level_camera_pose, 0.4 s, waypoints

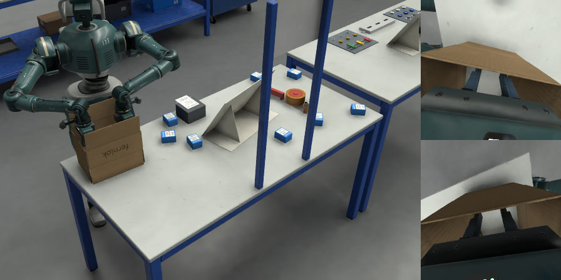R -558 1327 1709, -2 100 -2, -53 0 85, 40. L -392 1327 1819, 3 100 2, 53 0 -85, 40. Base. Camera 1468, 0 60 80, 100 1 0
R361832677498600498447500585040 L402832705503600502553500415040 B500500500

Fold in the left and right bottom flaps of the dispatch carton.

R365825680503600501447501585040 L397825702497600499553501415040
